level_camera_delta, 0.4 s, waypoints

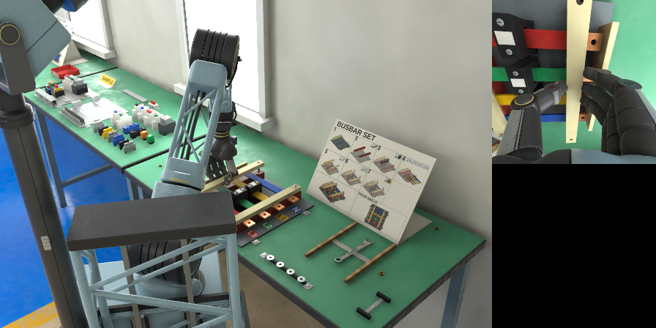R -122 974 1622, -3 100 6, -65 -7 76, 24, tips 0 -24 175, 30 24 177, 0 24 177, -30 24 178. Base. Camera 1066, -2 49 87, 100 4 0

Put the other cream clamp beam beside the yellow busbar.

R500504500501501500485t500521491i500489497m500489497r500487496 B500500500
